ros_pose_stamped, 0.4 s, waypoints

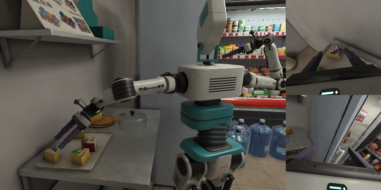R 297 -365 493, 88 32 -36, 40 -89 19, 128. L 112 803 92, -21 76 -61, 96 26 0, 96. Base. Camera -741 651 525, 92 -31 -25, -32 -95 -1
right_pose: {position: {x: 0.2965, y: -0.3646, z: 0.4930}, orientation: {x: -0.793, y: -0.227, z: -0.564, w: 0.039}}
right_gripper: {position: 0.1280}
left_pose: {position: {x: 0.1121, y: 0.8025, z: 0.0923}, orientation: {x: -0.545, y: -0.714, z: -0.266, w: 0.350}}
left_gripper: {position: 0.0955}
base: {forward: 0.0000, left: 0.0000, turn_left: 0.000}

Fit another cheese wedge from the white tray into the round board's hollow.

right_pose: {position: {x: 0.2966, y: -0.3646, z: 0.4927}, orientation: {x: -0.793, y: -0.226, z: -0.564, w: 0.039}}
left_pose: {position: {x: 0.1068, y: 0.8034, z: 0.0923}, orientation: {x: -0.536, y: -0.721, z: -0.263, w: 0.352}}
base: {forward: -0.0001, left: 0.0000, turn_left: 0.000}
